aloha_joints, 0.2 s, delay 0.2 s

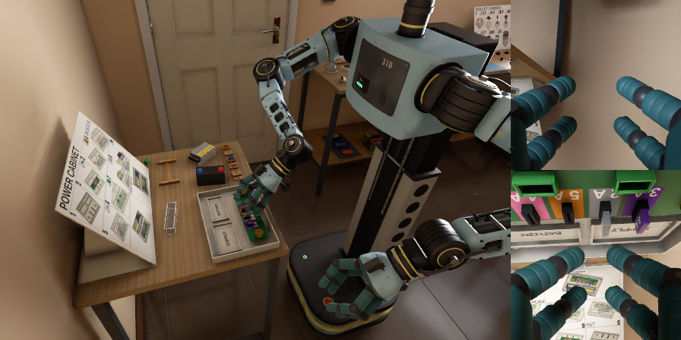R joints 66 12 -104 97 13 -77 14, 499 43 80, 74 7 -67, -4 100 7, 16, tips 18 -16 131, 19 16 131, -19 15 131, -19 -15 131. L joints 102 117 -128 127 57 -23 -76, 423 412 151, 76 -13 -64, 17 98 0, 30, tips 19 23 131, 19 -23 131, -19 -24 131, -19 23 131. Torso joints 767. Base. Camera 678 656 733, -25 -73 -64, -95 31 2
[1.781, 2.044, -2.234, 2.224, 0.988, -0.396, -1.322, 0.27, 0.019, 0.023, 0.131, 0.019, -0.023, 0.131, -0.019, -0.024, 0.131, -0.019, 0.023, 0.131, 1.147, 0.214, -1.816, 1.700, 0.233, -1.349, 0.242, 0.14, 0.018, -0.016, 0.131, 0.019, 0.016, 0.131, -0.019, 0.015, 0.131, -0.019, -0.015, 0.131, 0.767, 0.000, 0.000, 0.000]

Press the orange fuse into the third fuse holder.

[1.779, 2.043, -2.231, 2.224, 0.991, -0.396, -1.324, 0.27, 0.019, 0.023, 0.131, 0.019, -0.023, 0.131, -0.019, -0.024, 0.131, -0.019, 0.023, 0.131, 1.233, 0.599, -1.875, 2.036, 0.210, -1.321, 0.231, 0.14, 0.018, -0.016, 0.130, 0.019, 0.016, 0.131, -0.019, 0.016, 0.131, -0.019, -0.016, 0.131, 0.767, 0.000, 0.000, 0.000]
